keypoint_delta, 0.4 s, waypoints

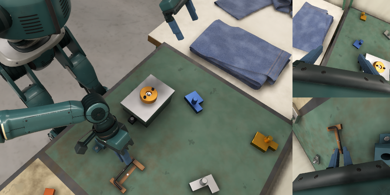R -12 706 232, 37 87 -33, -69 50 53, 13. L 182 548 649, 56 76 -32, -50 0 -87, 110. Base. Camera 746, 6 84 54, 100 -7 0

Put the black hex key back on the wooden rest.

R449447510561469505459515481 L500501500502500504497499496 B500501500
